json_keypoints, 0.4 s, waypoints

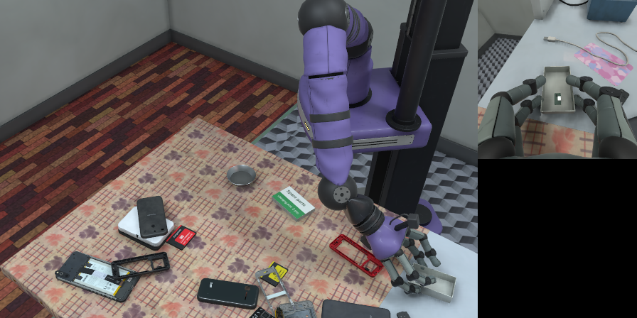R 50 592 32, -67 44 -59, 54 84 0, 29, tips 18 -24 145, 18 20 144, -18 32 146, -18 -32 146. Camera 504 1180 926, -10 -74 -67, -99 13 0
{"arm": {"points": [131.2, 539.7, 103.5, 37.0, 571.8, 32.2, 63.4, 612.6, 32.2], "thumb": [18.4, -24.1, 144.8], "index": [18.4, 20.5, 143.7], "middle": [-18.4, 31.8, 146.4], "ring": [-18.4, -31.6, 146.2]}}

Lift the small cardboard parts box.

{"arm": {"points": [135.1, 535.7, 129.6, 37.1, 562.0, 58.4, 71.1, 614.4, 58.4], "thumb": [18.4, -29.1, 146.3], "index": [18.4, 29.4, 146.2], "middle": [-18.4, 27.5, 146.8], "ring": [-18.4, -27.3, 146.6]}}
